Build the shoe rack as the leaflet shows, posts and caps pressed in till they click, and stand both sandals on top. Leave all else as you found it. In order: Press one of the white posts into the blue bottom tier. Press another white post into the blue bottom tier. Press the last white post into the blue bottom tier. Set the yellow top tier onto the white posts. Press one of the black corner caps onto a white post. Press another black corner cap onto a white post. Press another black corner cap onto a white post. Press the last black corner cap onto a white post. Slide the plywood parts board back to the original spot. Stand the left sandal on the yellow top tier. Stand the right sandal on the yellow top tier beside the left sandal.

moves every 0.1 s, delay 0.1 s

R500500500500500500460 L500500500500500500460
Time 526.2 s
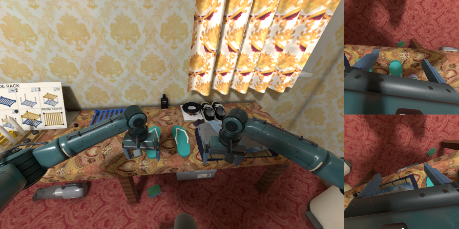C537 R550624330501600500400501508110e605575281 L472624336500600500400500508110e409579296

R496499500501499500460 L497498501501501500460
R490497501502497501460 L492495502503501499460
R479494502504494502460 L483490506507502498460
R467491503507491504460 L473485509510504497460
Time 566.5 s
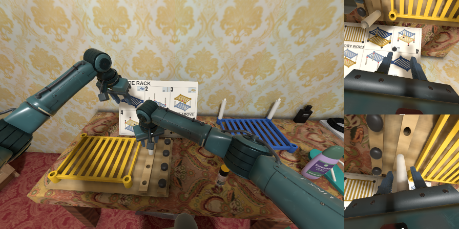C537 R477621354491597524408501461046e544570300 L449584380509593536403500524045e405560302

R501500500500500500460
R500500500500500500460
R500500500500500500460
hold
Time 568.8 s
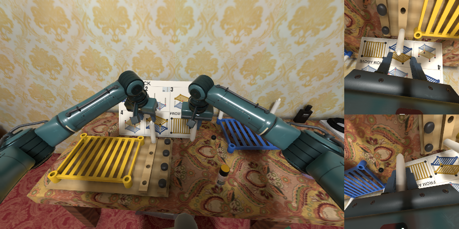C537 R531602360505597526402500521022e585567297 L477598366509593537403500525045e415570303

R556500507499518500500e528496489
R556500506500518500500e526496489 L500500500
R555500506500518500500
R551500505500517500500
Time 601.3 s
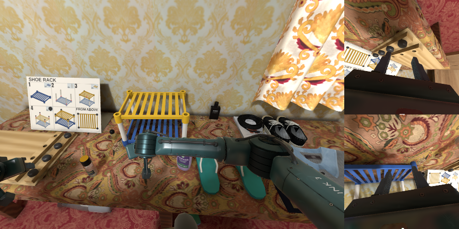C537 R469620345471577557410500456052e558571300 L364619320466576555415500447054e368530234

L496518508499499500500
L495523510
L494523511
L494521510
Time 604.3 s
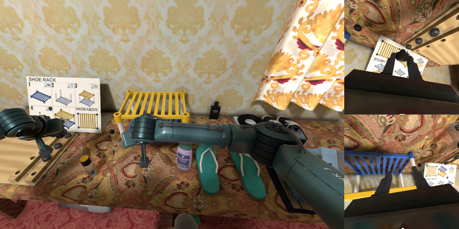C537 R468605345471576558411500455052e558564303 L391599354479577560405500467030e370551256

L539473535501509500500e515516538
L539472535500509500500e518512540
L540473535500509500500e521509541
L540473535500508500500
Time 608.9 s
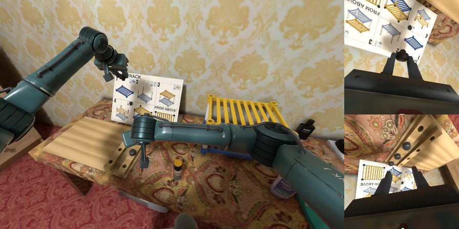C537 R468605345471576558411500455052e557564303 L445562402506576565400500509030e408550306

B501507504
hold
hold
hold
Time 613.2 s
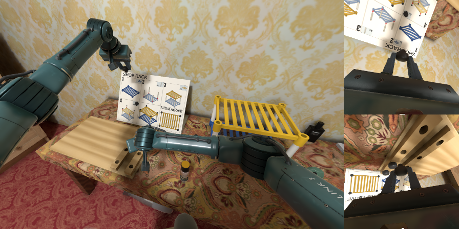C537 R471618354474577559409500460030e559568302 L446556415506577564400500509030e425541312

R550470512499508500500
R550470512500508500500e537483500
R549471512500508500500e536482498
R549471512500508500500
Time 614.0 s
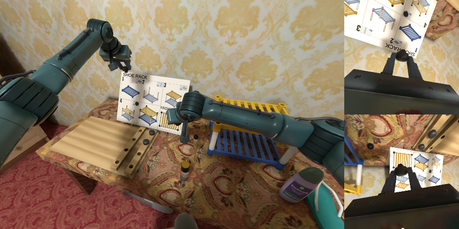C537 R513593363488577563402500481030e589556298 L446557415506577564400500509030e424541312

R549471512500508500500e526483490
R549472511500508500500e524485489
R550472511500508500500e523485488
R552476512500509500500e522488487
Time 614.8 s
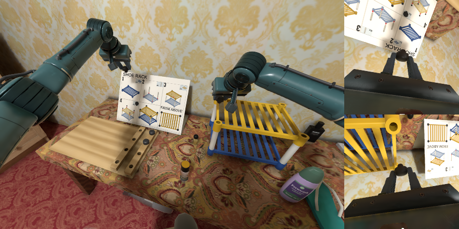C537 R556573373503577564400499505030e609546287 L446556415506577564400500509030e425540312

R556503513500509500500
R557508513500508500500
R557509513501508499500e512501488
R557509512501508500500e510500490
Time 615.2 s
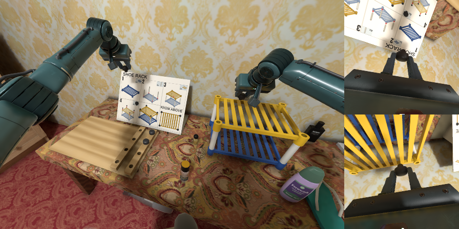C537 R580574378510577563401500517030e615547282 L446556415506577564400500509030e425540312

R557508512500508500500e508499491
R557508512500508500500
R556508512501508499500
R557508512501508500500
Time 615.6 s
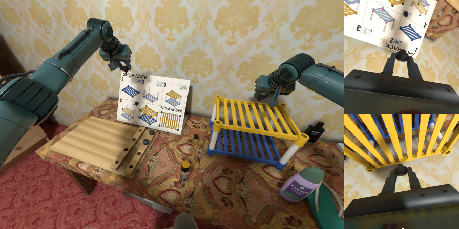C537 R604578383518577561404500528030e617548279 L446556415506577564400500509030e425541312

R556508512500508500500
R552508511500508500500
R545507510500507499500
R534505508500505499500
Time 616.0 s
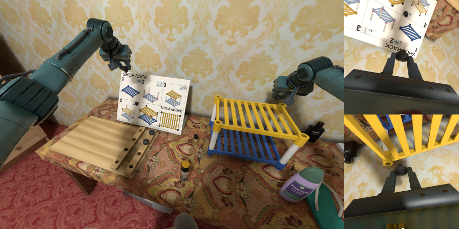C537 R627581388524577559408499539030e615549282 L446556415506577564400500509030e425541312

R521502505501503500500
R509501502
hold
hold
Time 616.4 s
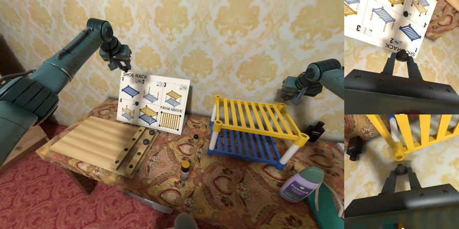C537 R635583389527576559409499542030e613549283 L446556415506577564400500509030e425541312

hold
R499504500
R497509499
R497512499
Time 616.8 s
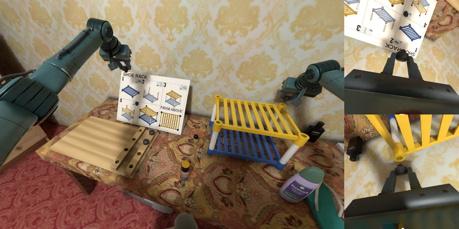C537 R634584389527576559409499542030e613549283 L446556415506577564400500509030e425541312

R498512499
R500511499
R500509500
R500505500
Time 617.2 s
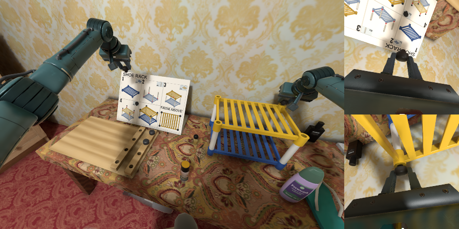C537 R634589389527576559409499542030e614552282 L446556415506577564400500509030e425541312

hold
R500500500
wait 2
R500503500
R500506500
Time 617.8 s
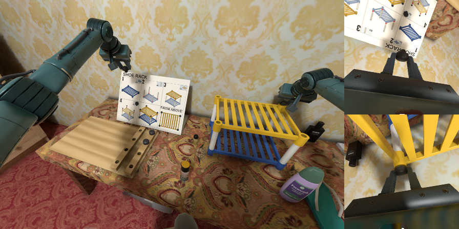C537 R634589389527576559409499542030e614552282 L446556415506577564400500509030e425541312

R500507500
R500509500499500500500e499499502
R500511500
R500513500
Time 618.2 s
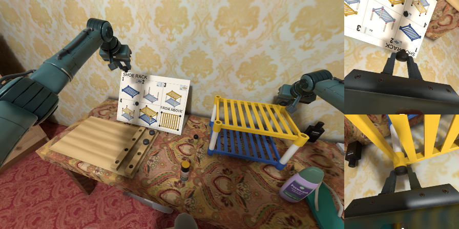C537 R634590389527576559409500542030e614552282 L446556415506576564400500509030e425541312

R500513500
R500513500
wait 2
R500507500
R500501500498500501522
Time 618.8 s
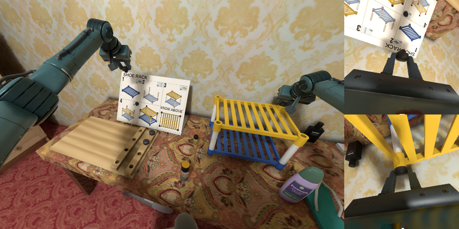C537 R634591389528576559409500542030e614552282 L446556415506576564400500509030e425541312

R500500500
hold
hold
hold
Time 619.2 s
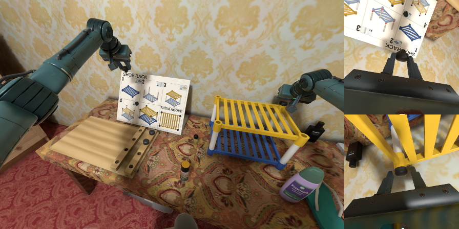C537 R634590389527577558409500542052e613551282 L446556415506577564400500509030e425541312

hold
R500499500
R500496499
R499490497
R498481494
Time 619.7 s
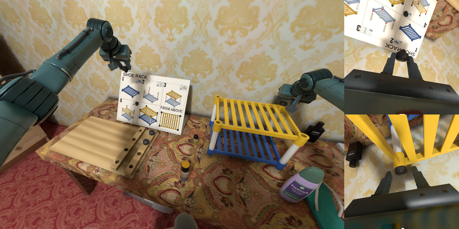C537 R634589389527577558409500542052e614551282 L446556415506577564400500509030e425541312

R496474493
R496470493
R497471494
R498478496
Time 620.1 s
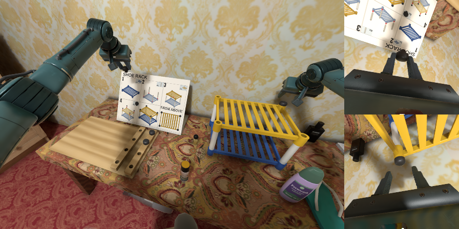C537 R632578386527577558409500542052e616547280 L446556415506577564400500509030e425541312

R499486499
R500494500
hold
hold
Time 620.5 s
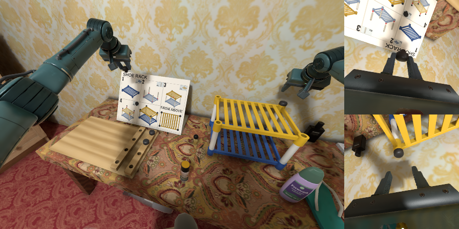C537 R632573385527577558409500542052e616545280 L446556415506577564400500509030e425541312

R500500500 B500500499
B500499492
B500499479
R501500500 B500499464
R501500500 B500499450
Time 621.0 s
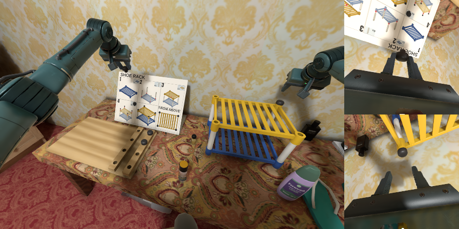C537 R632573385527577558409500542052e617545278 L446556415506577564400500509030e426541313

B500498439
B500498432
B500498426
B500498425
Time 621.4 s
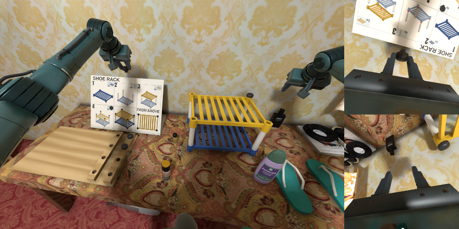C537 R632573385527577558409500542052e618545277 L446557415506577564400500509030e427541314

B500497427
B500498432
B500498440
B500499452
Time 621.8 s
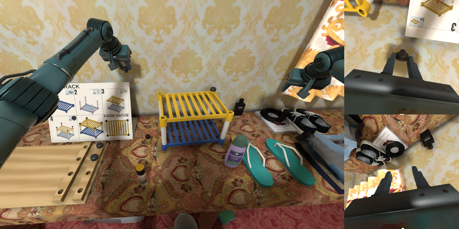C537 R632573385527577558409500542052e618545278 L446556415506577564400500509030e426541313

B500499466
B500499480
hold
hold
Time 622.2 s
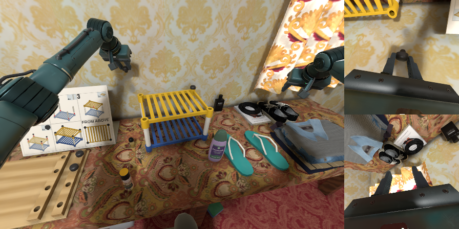C537 R632573385527577558409499542052e616545280 L446556415506577564400500509030e425541312

hold
hold
hold
L502504499
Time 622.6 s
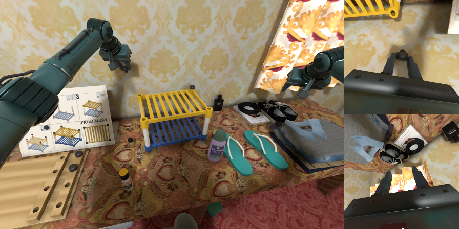C537 R632573385527577558409500542052e616545280 L446556415506577564400500509030e424541312

L504509499
L508518498
L512526497
L516534496
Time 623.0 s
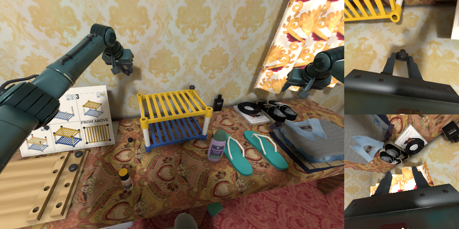C537 R632573385527577558409500542052e616545280 L449563414506577564400500509030e423546312

L518538496500499500500
L517537496
L516531496
L511522497
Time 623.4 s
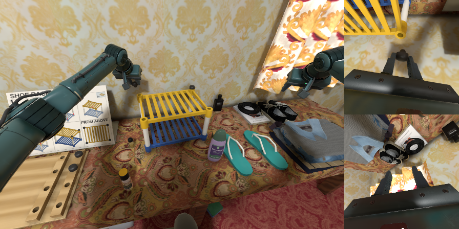C537 R632573385527577558409500542052e616545280 L456578412505577564400500508030e424554311

L507513498
L502506499
hold
hold
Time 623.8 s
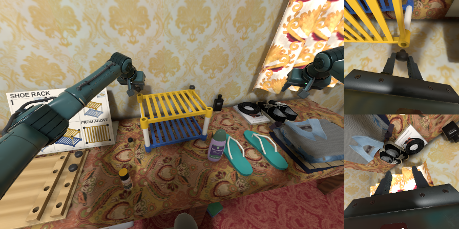C537 R632573385527577558409500542052e616545280 L458582412505577564400500508030e424556311

L500499500
L500500500
L501504500
L501508501
L501511501
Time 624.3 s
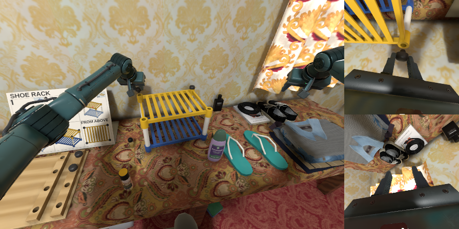C537 R632573385527577558409500542052e616545280 L458583412505577564400500508030e424557310

L501511500
L501510500
L500508500
L499505500
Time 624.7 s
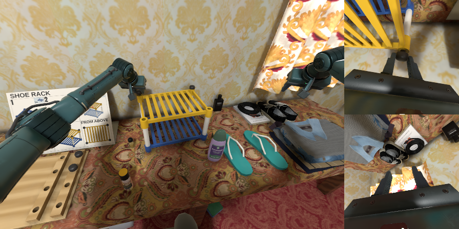C537 R632573385527577558409500542052e616545280 L459587412505576564400500508030e424559310

hold
hold
hold
L500502500
L500505500
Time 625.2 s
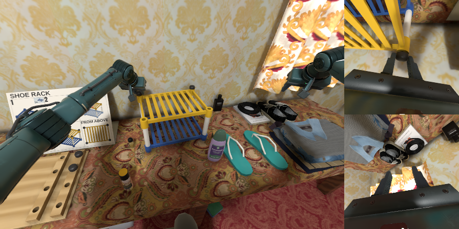C537 R632573385527577558409500542052e616545280 L458588412505576564400500508030e424559310

L500508499
L500508499
L500510499
L500512499
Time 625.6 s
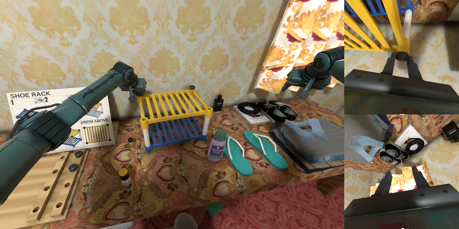C537 R632573385527577558409500542052e616545280 L458589413505576565400500508030e424561310

hold
hold
L500506499
L500501499498500500522
L500500499e499495501
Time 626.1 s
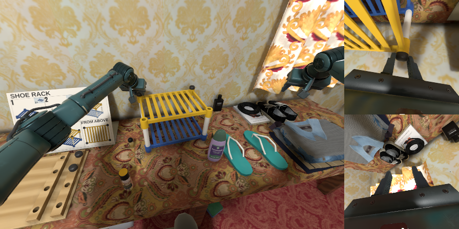C537 R632573385527577558409500542052e616545280 L458589412505576565400500508034e424560310

hold
hold
R499500500 L500499500
R494500497500499500500 L500494498
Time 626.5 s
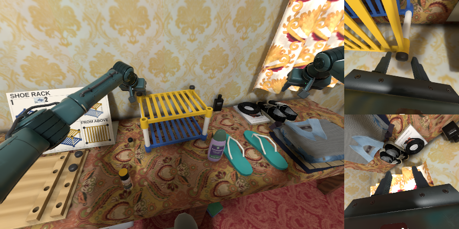C537 R632573385527577558409500542052e616545280 L458589412505576564400500508052e424559310

R487500494500497500500 L500488496
R474500489500495500500 L498477490
R462500484500493500500 L496472483499500500500
R453500480500491500500 L488482471497500500500
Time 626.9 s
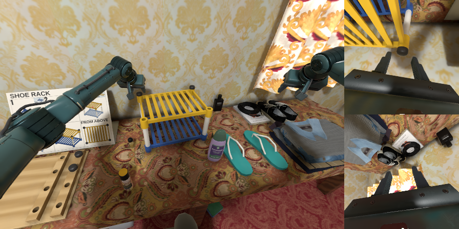C537 R622573381523577560407500536052e620547276 L458581408505577564400500508052e419557309

R450501478500490500500 L482500460495500500500
R447500477500490500500 L477513455493501500500
R447500477499490500500e505499493 L477517454493501501500e461508476
R447500477499490501500e503497496 L476518454493501501500
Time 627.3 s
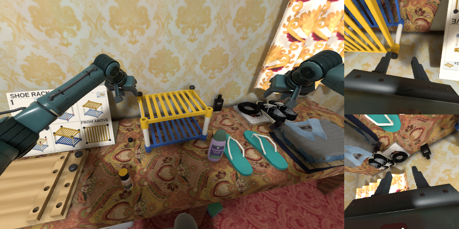C537 R600573372515576563403500523052e623548271 L449583390505581558400500509052e404561301

R447501477500490501500 L476519453493501500500
R446503478500490500500 L476518454493501500500
R445505480499489500500 L475519455493500501500
R445507482499489500500 L472523459492500501500
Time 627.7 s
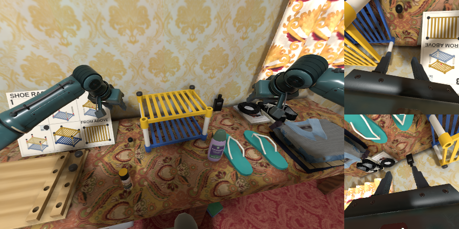C537 R578574363505577564400500508052e622548272 L439590371505586550400500510052e390563288

R446509483500490500500 L468526465492501500500
R445513485500490500500e487504516 L463530475492501500500
R445515486500489500500 L460532484493501501500
R446517488500489500500 L462532492494500501500
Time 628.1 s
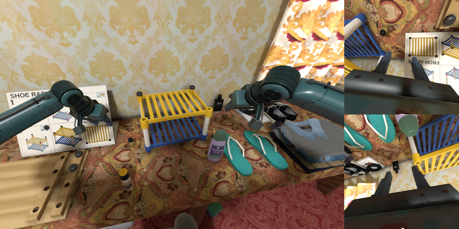C537 R555579356496576564400500493052e617551279 L425603360504591541401500511052e380562276

R446518488499490501500 L467528495495500500500
R446518489499490501500 L476519497496500500500
R447517489500490500500e475508521 L485511498
R446517489501490500500e472508521 L493506499
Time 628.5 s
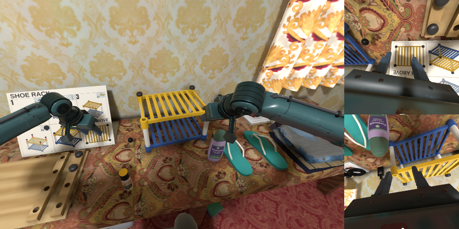C537 R532586352486577562402500479052e607555287 L414611359504593536401500511052e378562272

R446517488500490500500e470510520
R447518488500490500500e469511518
R447518488500490500500
R446518488500490500500
